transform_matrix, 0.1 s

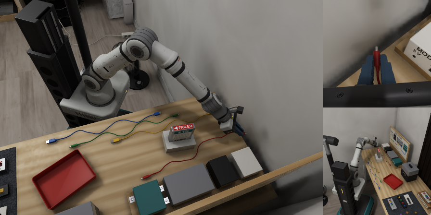R 809 -83 76, 80 -6 -60, -4 -100 5, 11. Base. Camera 499 -635 940, -7 55 -84, 96 26 9
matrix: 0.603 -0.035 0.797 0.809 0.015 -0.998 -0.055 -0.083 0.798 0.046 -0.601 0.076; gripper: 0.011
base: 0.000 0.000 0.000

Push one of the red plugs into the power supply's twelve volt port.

matrix: 0.580 -0.218 0.785 0.792 -0.055 -0.972 -0.229 -0.091 0.813 0.090 -0.576 0.078; gripper: 0.000
